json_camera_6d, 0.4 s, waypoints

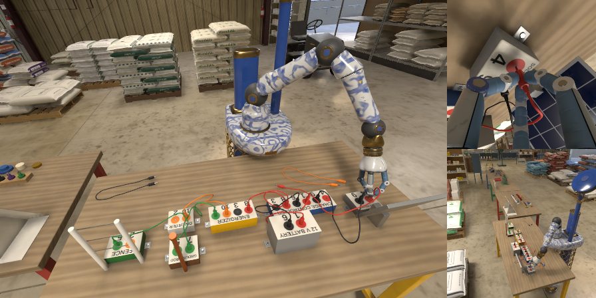R 581 170 785, 9 98 15, 29 12 -95, 10, tips 0 -13 145, 12 6 145, -11 5 145. Base. Camera 714, -6 -80 -60
{"arm": {"position": [0.581, 0.170, 0.785], "rotation": [0.954, -0.130, 0.271, 0.286, 0.119, -0.951], "gripper": 0.010, "thumb": [0.000, -0.013, 0.145], "index": [0.012, 0.006, 0.145], "middle": [-0.011, 0.005, 0.145]}, "base": [0.000, 0.000, 0.000]}

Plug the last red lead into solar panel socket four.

{"arm": {"position": [0.581, 0.173, 0.787], "rotation": [0.954, -0.130, 0.271, 0.286, 0.119, -0.951], "gripper": 0.000, "thumb": [0.001, -0.008, 0.144], "index": [-0.004, 0.000, 0.136], "middle": [0.003, 0.002, 0.137]}, "base": [0.000, 0.001, 0.000]}
